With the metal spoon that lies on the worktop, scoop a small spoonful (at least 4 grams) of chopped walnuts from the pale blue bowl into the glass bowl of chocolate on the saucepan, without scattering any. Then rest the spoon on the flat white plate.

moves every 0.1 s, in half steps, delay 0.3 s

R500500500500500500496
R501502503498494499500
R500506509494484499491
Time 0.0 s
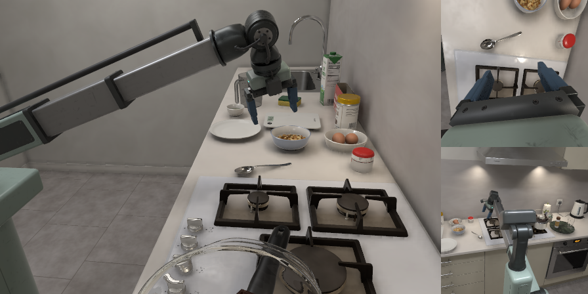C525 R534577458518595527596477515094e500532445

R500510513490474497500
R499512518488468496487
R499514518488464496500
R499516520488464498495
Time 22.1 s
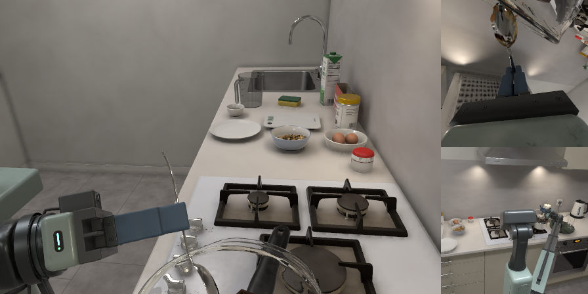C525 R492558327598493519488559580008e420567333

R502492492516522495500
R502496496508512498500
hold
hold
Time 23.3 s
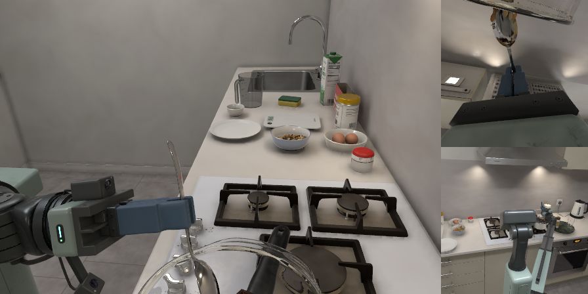C525 R493555324598485487518537591008e420569349

hold
hold
hold
hold
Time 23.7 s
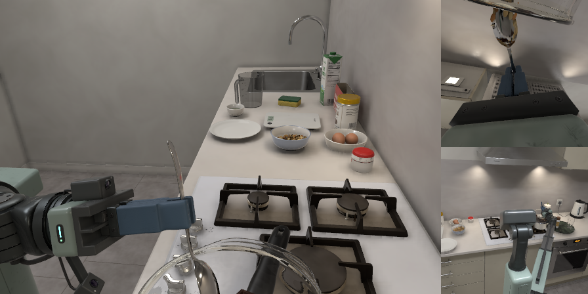C525 R493555324598485487518537591008e420569349

hold
hold
R499500506492490502500
R496500512481476506500
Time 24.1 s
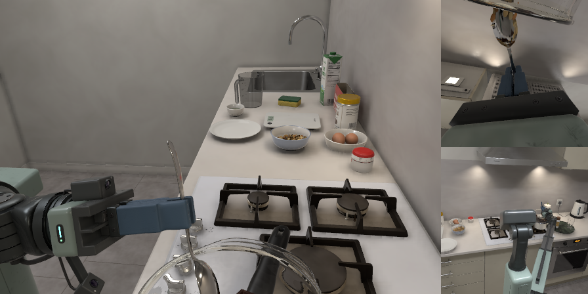C525 R493555324598485487518537591008e420569349

R493500521466460509500
R492502532449446514500
R489504537437438520500
R488508539428434527500
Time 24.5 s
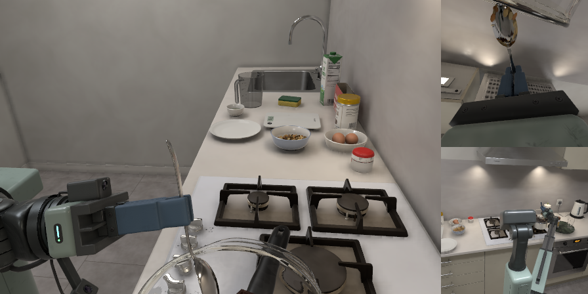C525 R492555326599487499507545589008e419568346

R486510538423438533500
R486514534421444537500
R488516530419450540500
R489518528417456544500
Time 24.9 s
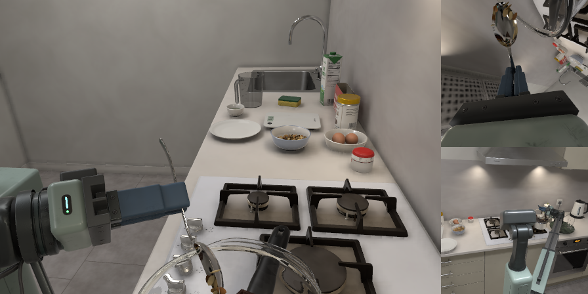C525 R490556334590513543464577553008e422558329

R493516539420464543500
R495516556425468542500
R497516585441472534500
R502516615452472531500
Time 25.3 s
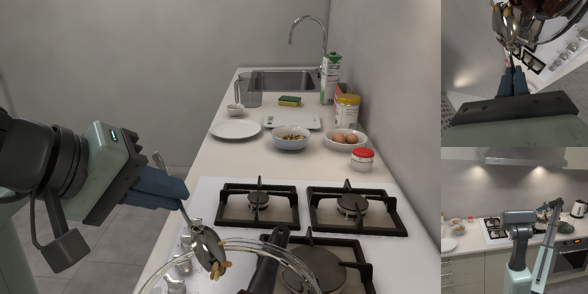C525 R488560340561564546433573487008e434535328

R502516626458476527500
R504514627462476525500
R507514631466476520500
R509516627470478518500
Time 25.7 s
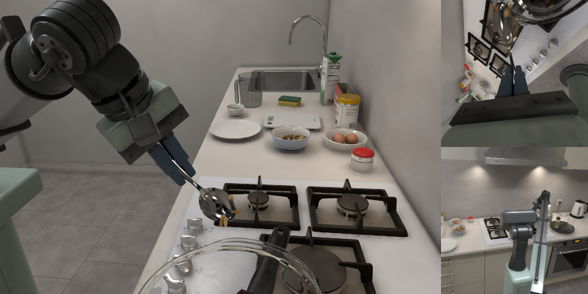C525 R487563360534591524426542448008e448522355

R508518629472480514500
R506520628476480510500
R508524629483480507500
R510526626487482507500
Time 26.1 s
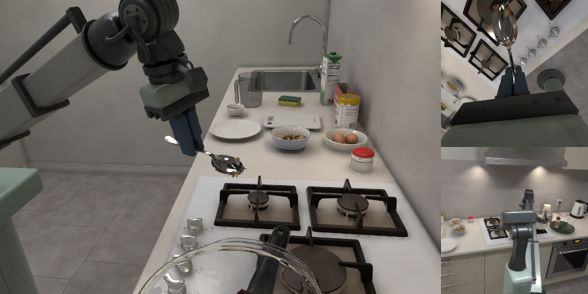C525 R489566387518598504432515429008e457521390

R511526627491482504500
R511526624495484502500
R511528624497484501500
R511530624500484500500
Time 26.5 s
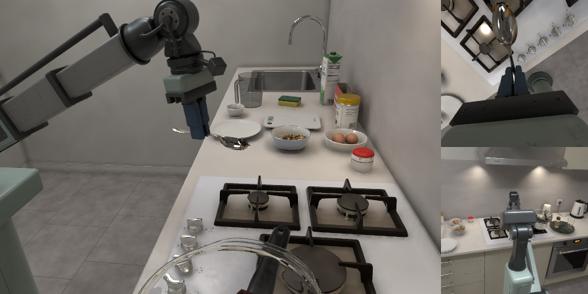C525 R490571414512599493442502419008e461525420

R511530624501482498500
R512530625501482498500
R512530625502484501500
R514530626502484501500
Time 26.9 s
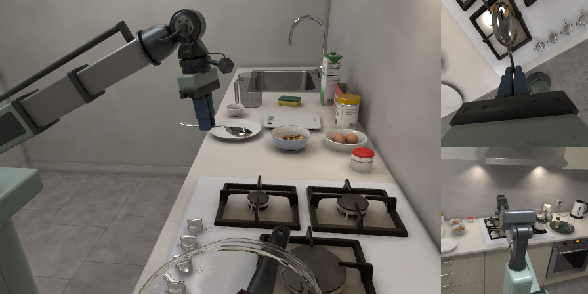C525 R492577440513599493452500412008e462530444

R513530627500482500500
R512532625501482498500
R513530623503484499500
R515530624502484501500
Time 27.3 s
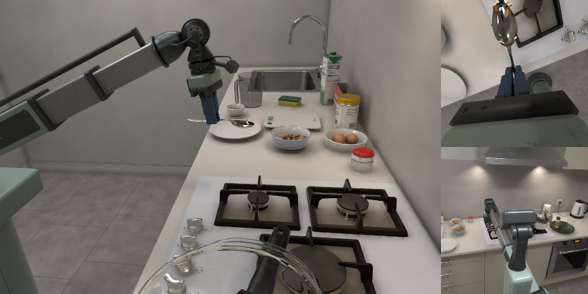C525 R495584467514599494464500407008e464536466

R513530623500484500500
R515532624500482500500
R514528621501482498500
R516530622503484499500
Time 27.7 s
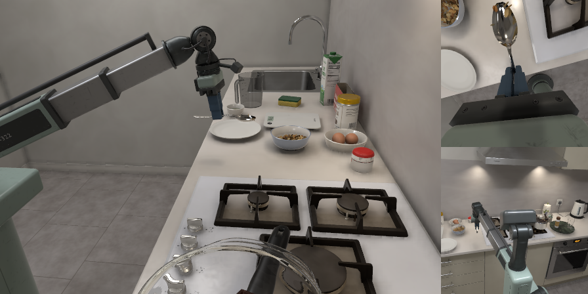C525 R498590493514599496475500403008e466542488

R514530621502484501500
R518532623500484500500
R516536618500484500500
R514546612501486498500
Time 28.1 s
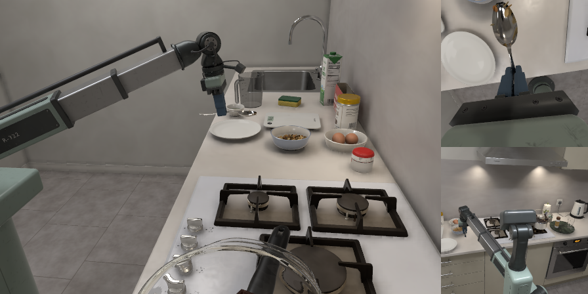C525 R501597519515599498487500401008e469547511

R512550591503490499500
R509556571502494501500
R507558554500496500500
R505564550
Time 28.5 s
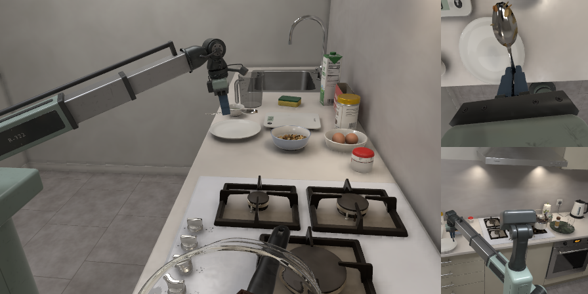C525 R504605544515599499498500400008e473554532

R504554534
R503544524
R501524514
hold
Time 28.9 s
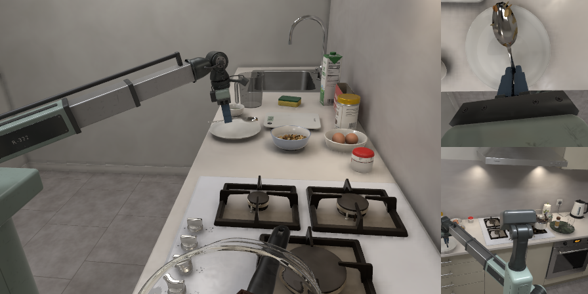C525 R505618555515599500501500400008e474565544

hold
hold
hold
hold
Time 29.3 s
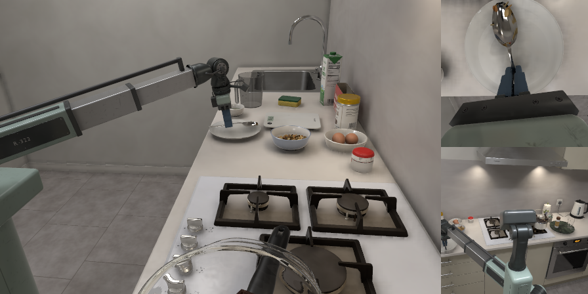C525 R506623558515599500501500400008e475570547

hold
hold
hold
hold
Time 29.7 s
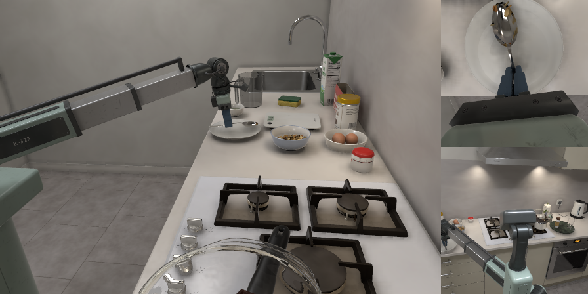C525 R506622558515599500501500400008e475570547

hold
hold
hold
hold
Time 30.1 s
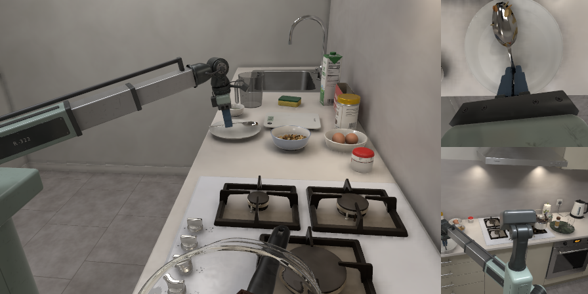C525 R506622558515599500501500400008e475570547

hold
hold
hold
hold
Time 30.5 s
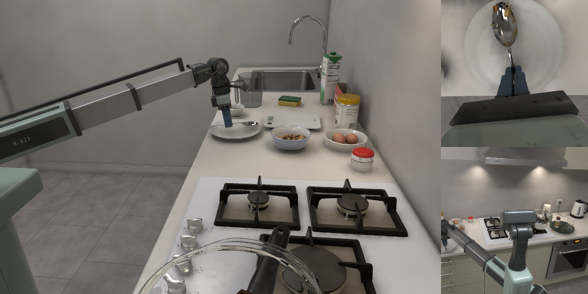C525 R506622558515599500501500400008e475570547

hold
hold
hold
hold
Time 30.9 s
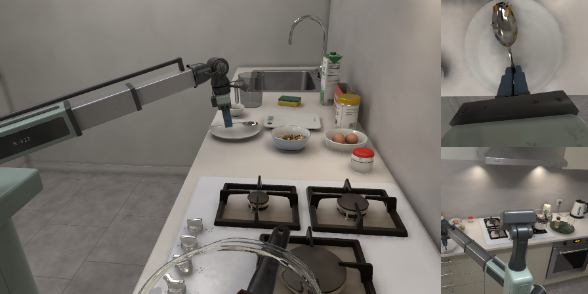C525 R506622558515599500501500400008e475570547

hold
hold
hold
hold
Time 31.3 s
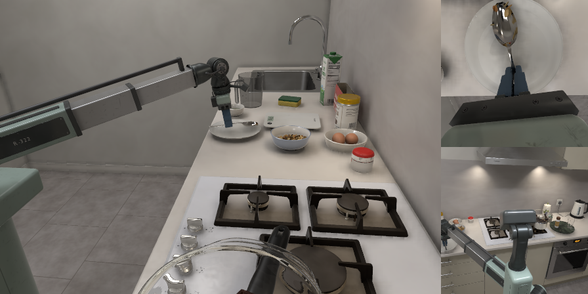C525 R506622558515599500501500400008e475570547

hold
hold
hold
hold
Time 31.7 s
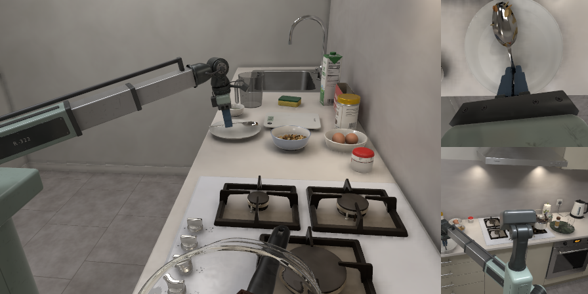C525 R506622558515599500501500400008e475570547

hold
hold
hold
hold
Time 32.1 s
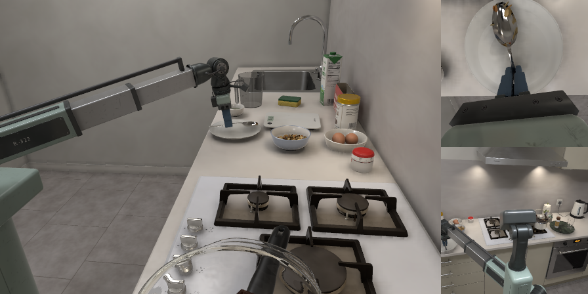C525 R506622558515599500501500400008e475570547

hold
hold
hold
hold
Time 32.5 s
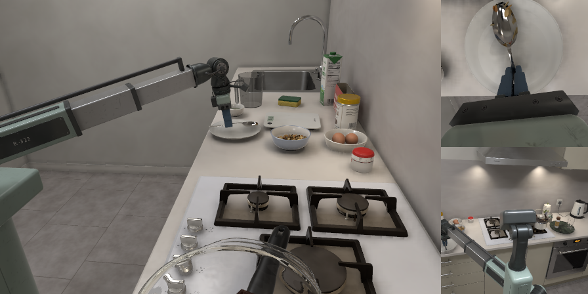C525 R506622558515599500501500400008e475570547

hold
hold
hold
hold
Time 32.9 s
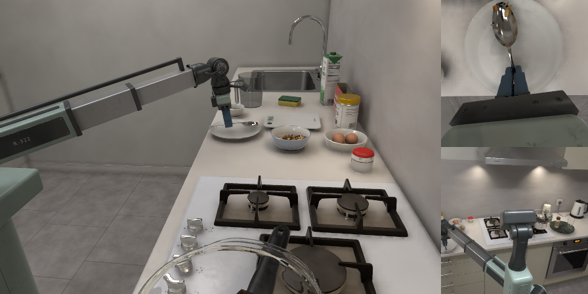C525 R506622558515599500501500400008e475570547

hold
hold
hold
hold
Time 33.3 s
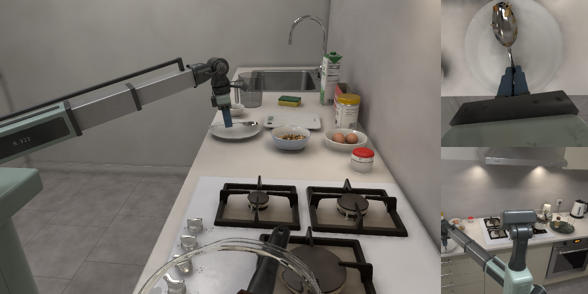C525 R506622558515599500501500400008e475570547

hold
hold
hold
hold
